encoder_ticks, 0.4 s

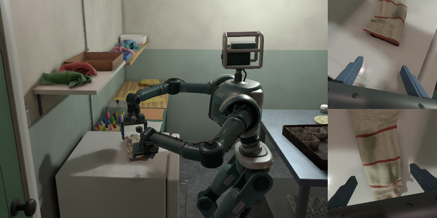R joints 92 6 -95 59 94 -87 -57, 561 -18 81, 1 0 -100, 94 34 1, 110. L joints 67 63 -72 103 102 -58 -39, 488 204 67, 20 -58 -79, -94 -33 0, 78. Torso joints 368. Base. Camera 320 1575 773, 5 -95 -32, -100 -5 0
3096,2118,968,2718,3113,1060,1394,110,2805,2762,1234,3216,3211,1384,1603,78,368,0,0,2048

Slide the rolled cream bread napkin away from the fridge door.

3087,2119,965,2723,3107,1068,1411,104,2805,2761,1234,3215,3210,1384,1604,78,368,0,0,2048
